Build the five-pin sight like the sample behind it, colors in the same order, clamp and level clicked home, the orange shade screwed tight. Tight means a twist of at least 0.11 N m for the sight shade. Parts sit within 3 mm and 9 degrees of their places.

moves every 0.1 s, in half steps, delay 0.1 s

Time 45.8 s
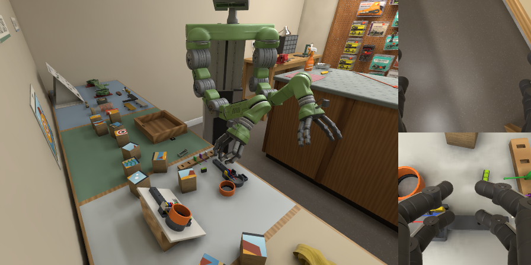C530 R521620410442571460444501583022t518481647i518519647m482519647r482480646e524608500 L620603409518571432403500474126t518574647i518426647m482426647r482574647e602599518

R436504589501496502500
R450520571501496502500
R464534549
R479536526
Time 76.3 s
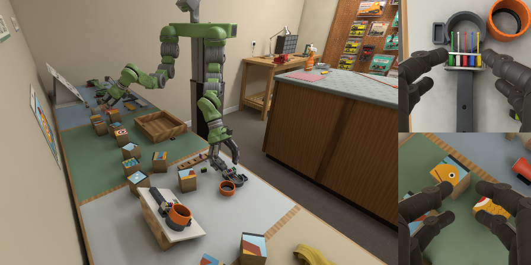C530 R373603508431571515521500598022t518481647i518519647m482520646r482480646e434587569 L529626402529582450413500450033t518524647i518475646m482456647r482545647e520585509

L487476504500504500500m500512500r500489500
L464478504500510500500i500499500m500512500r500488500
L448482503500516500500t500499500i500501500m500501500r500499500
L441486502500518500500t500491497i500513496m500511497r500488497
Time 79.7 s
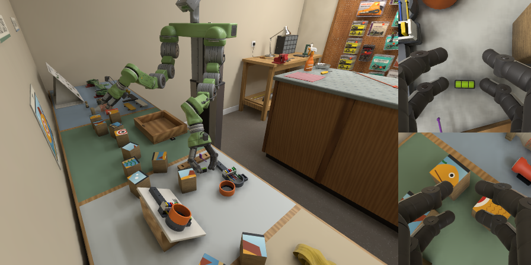C530 R373603508431571515521500598022t518481647i518519647m482520646r482480646e434587569 L507631401521582446407500464036t518526647i518474647m482475647r482525647e512587510

Lm500522491r500478491
Lm500522490r500478490
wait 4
L499472503
L499446503
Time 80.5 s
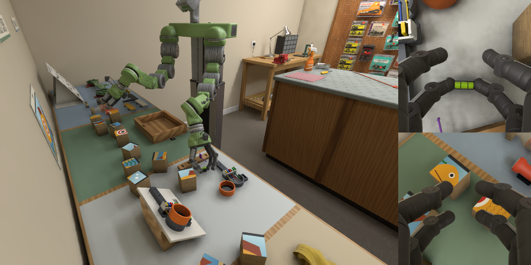C530 R373603508431571515521500598022t518481647i518519647m482520646r482480646e434587569 L507631401521582446407500464036t518526647i518474647m482483646r482517646e512587510

L499422503
L502420504
L502428504
L502446504
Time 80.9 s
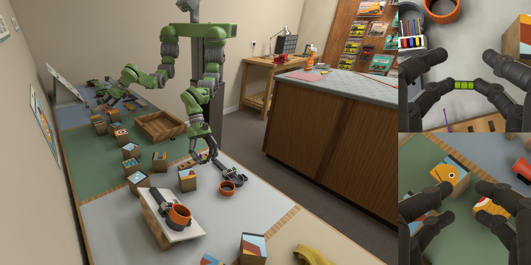C530 R373603508431571515521500598022t518481647i518519647m482520646r482480646e434587569 L507618401520582446407500464036t518526647i518474647m482483646r482517646e512582509

L500470504
L499488503
hold
hold
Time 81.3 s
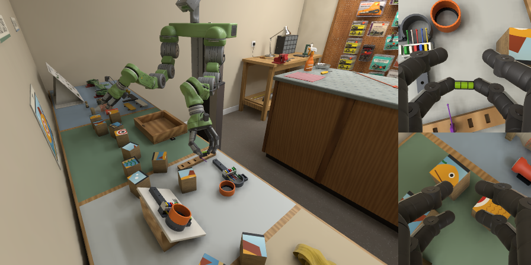C530 R373603508431571515521500598022t518481647i518519647m482520646r482480646e434587569 L507611401521582446407500464036t518526647i518474647m482483646r482517646e512578508

hold
B500503500
B500509500
B500517500
B500524500
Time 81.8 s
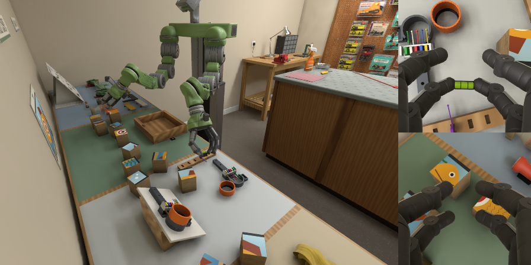C530 R374603508431571515521500598022t518481647i518519647m482520646r482480646e436587567 L508611400521581446407500464036t518526647i518474647m482483646r482517646e514578506

B500530500
B500536500
B501542500
B501546500
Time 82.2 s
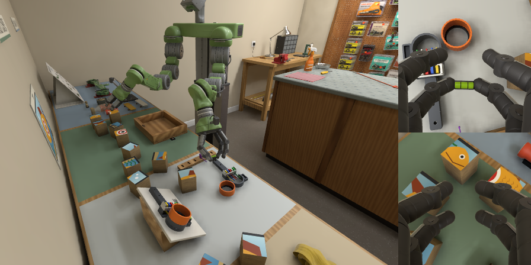C530 R383603500431571515521500598022t518481647i518519647m482520646r482480646e444587561 L517611393521582446407500464036t518526647i518474647m482483646r482517646e522578500

B500551500
B500555500
B500559499
B501561499
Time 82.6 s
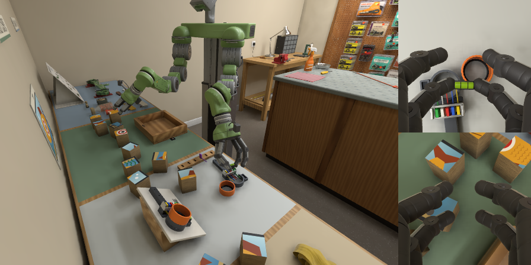C530 R399603487431571515521500598022t518481647i518519647m482520646r482480646e460587548 L533611379521582446407500464036t518526647i518474647m482483646r482517646e538578487

B500562500
B501563500
B500564500
B501564500
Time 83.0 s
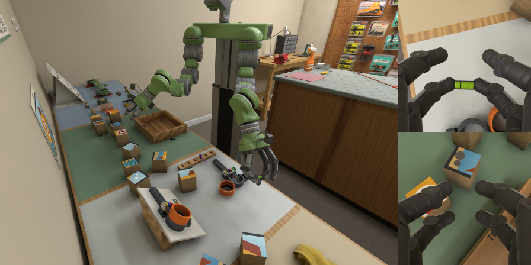C530 R422603469431571515521500598022t518481647i518519647m482520646r482480646e485587527 L556611361520582446407500464036t518526647i518474647m482483646r482517646e563578466

B500562500
B500559500
B500557500
B501554500
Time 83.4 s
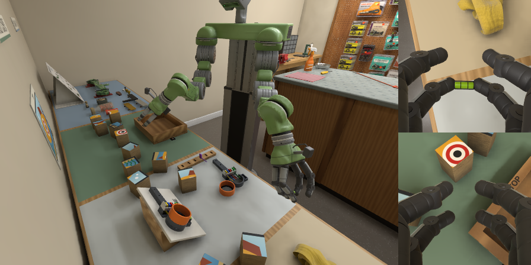C530 R440603454431570515521500598022t518481647i518519647m482520646r482480646e500587515 L574612346520582446407500464036t518526647i518474647m482483646r482517646e578578454

B501549500
B500544500
B500539500
L499494507500500500500 B500533499
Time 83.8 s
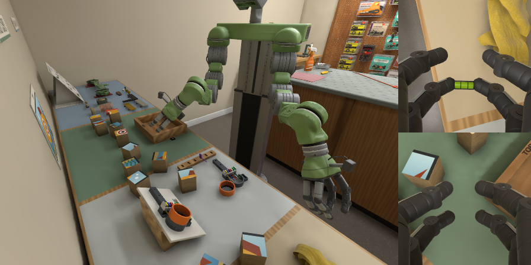C530 R458603439431570515521500598022t518481647i518519647m482520646r482480646e520587499 L592612332520582446407500464036t518526647i518474647m482483646r482517646e598578438

B500527500
L498496505 B500520500
B500514500
B500507500
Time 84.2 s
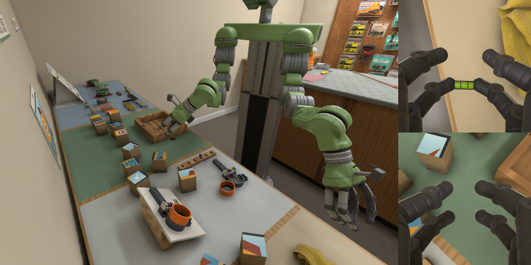C530 R465603434431570515521500598022t518481647i518519647m482520646r482480646e526587494 L599611326520582446407500464036t518526647i518474647m482483646r482517646e604578433

hold
hold
hold
hold
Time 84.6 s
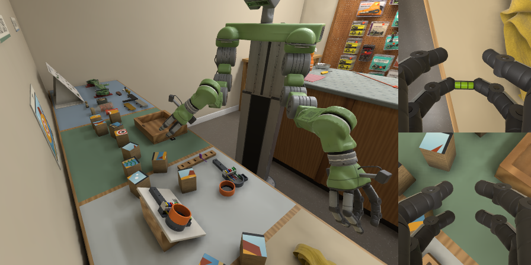C530 R466603433431571515521500598022t518481647i518519647m482520646r482480646e527587493 L600611325520582446407500464036t518526647i518474647m482483646r482517646e605578432

hold
hold
hold
hold
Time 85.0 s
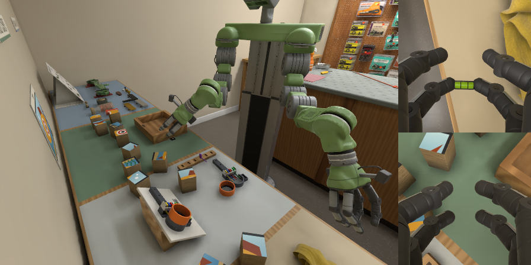C530 R466603432431570515521500598022t518481647i518519647m482520646r482480646e527587493 L601611325520582446407500464036t518526647i518474647m482483646r482517646e605578432

L482500527500512500500
L465506548500526500500
L446510568500538500500
L437510581500546500500
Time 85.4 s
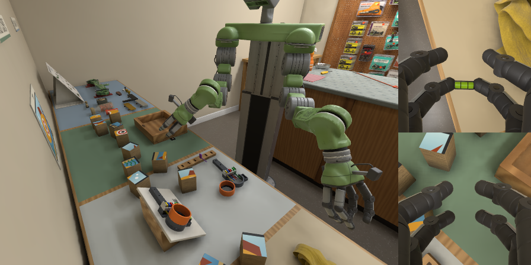C530 R466603433431571515521500598022t518481647i518519647m482520646r482480646e527587493 L597612329516582445404500472036t518526647i518474647m482483646r482517646e605582436

L432514588500550500500
L429516588500552500500
L428516586500552500500
L428514586500552500500
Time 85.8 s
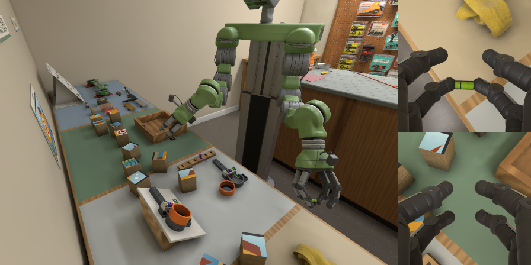C530 R466603433431571515521500598022t518481647i518519647m482520646r482480646e527587493 L583615346496582442400500506036t518526647i518474647m482483646r482517646e606592451

L431514587500552500500
L429514588501552502500
L429516588503552501500
L428516586502554499500
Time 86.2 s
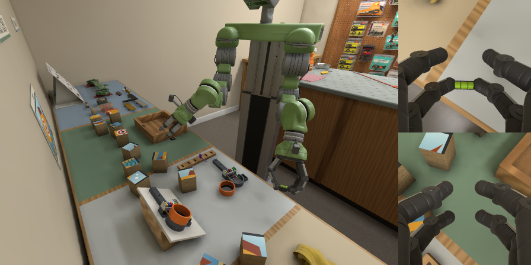C530 R466603433431571515521500598022t518481647i518519647m482520646r482480646e527587493 L568618363476581447409500542036t518526647i518474647m482483646r482517646e608598463

L427514584500552500500
L428514586501552502500
L430516585501552502500
L435518578500548500500
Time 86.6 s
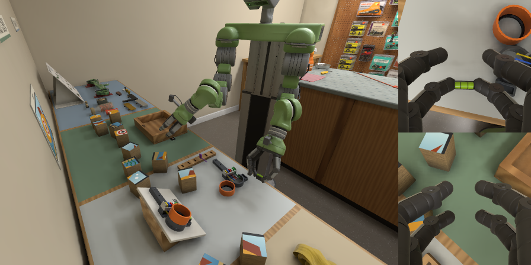C530 R466603433431571515521500598022t518481647i518519647m482520646r482480646e527587493 L550622383457582462434500575036t518526647i518474647m482483646r482517646e608602472

L457520549500530500500
L484520521503512501500
L498514505
L501504502
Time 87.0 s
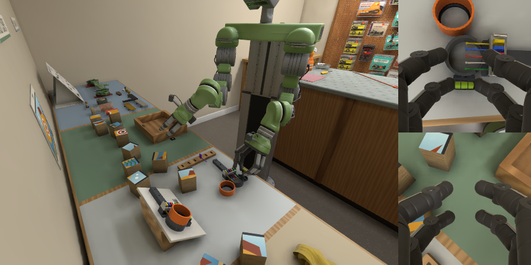C530 R466603433431571515521500598022t518481647i518519647m482520646r482480646e527587493 L543626392451582470448500586036t518526647i518474647m482483646r482517646e608603474

hold
hold
hold
L499498503
L498500501
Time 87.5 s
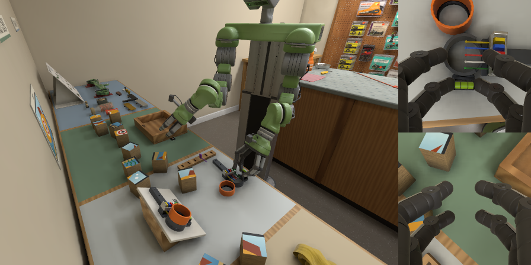C530 R466603433431571515521500598022t518481647i518519647m482520646r482480646e527587493 L543627392450582471448499586036t518526647i518474647m482483646r482517646e608604474

L498504501
Re499496498 L499506503e498512496
L500508504e499512498
Re499496498 L501506502e499512498
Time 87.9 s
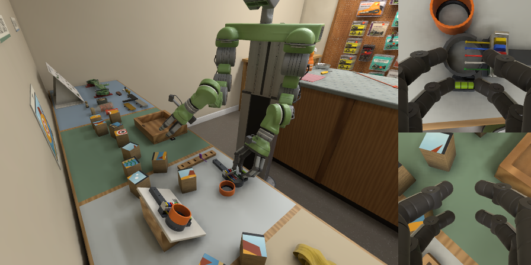C530 R466603433431571515521500598022t518481647i518519647m482520646r482480646e527586493 L543628392450582471448499586036t518526647i518474647m482483646r482517646e608605474

L501504502
hold
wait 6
Lm500492500r500508500
Lm500488500r500512500
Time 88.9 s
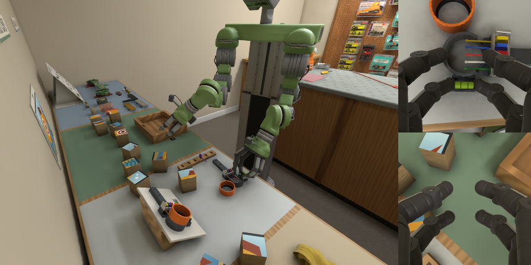C530 R466603433431571515521500598022t518481647i518519647m482520646r482480646e527586493 L543629392450582471448499586036t518526647i518474647m482483646r482517646e608606474

Lm500486499r500514499
Lm500490500r500510500
Lm500501501r500499501
Lm500506501r500494501
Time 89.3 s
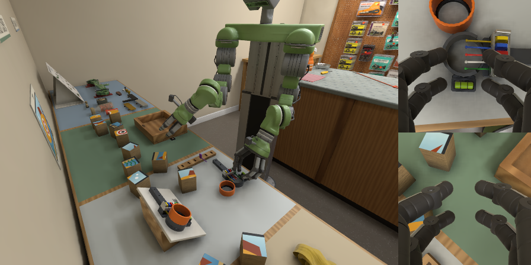C530 R466603433431571515521500598022t518481647i518519647m482520646r482480646e527586493 L543629392450582471448499586036t518526647i518474647m482471645r482529645e608606474

hold
hold
Lm500502500r500498500
hold
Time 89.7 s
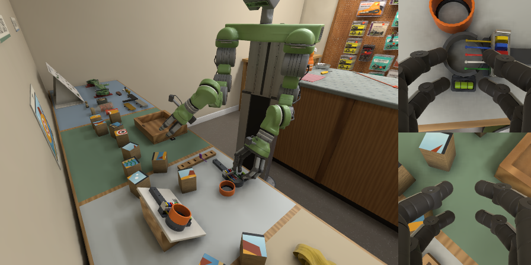C530 R466603433431571515521500598022t518481647i518519647m482520646r482480646e527586493 L543629392450582471448499586036t518526647i518474647m482477646r482524646e608606474

hold
L501482502
L502468499
L511470486497502499500
L521486474
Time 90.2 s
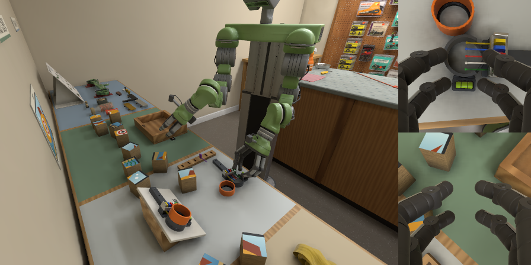C530 R466603433431571515521500598022t518481647i518519647m482520646r482480646e527586493 L543626391450582471448499586036t518526647i518474647m482477646r482523646e607605473

L519502480
L509516491
L501522502
L500524504
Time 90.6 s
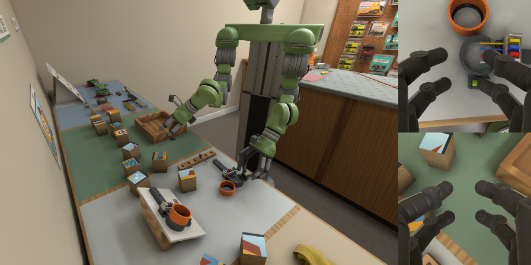C530 R466603433431571515521500598022t518481647i518519647m482520646r482480646e527586493 L546626387450582471449500586036t518526647i518474647m482477646r482523646e608604470

L499532503r500500502
L501540502r500502504
L502542499r500502504
L504546498
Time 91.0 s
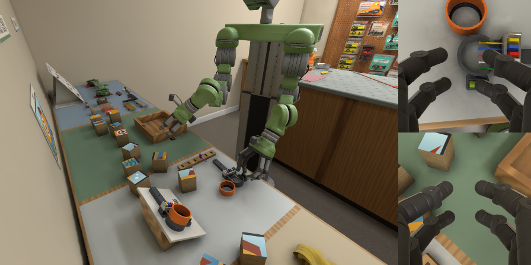C530 R466602434431571515521500598022t518481647i518519647m482520646r482480646e527586493 L545626388449581470449500586036t518526647i518474647m482477646r482519644e608606470

hold
L505542496r500504504
L505522496
L505498496r500505504
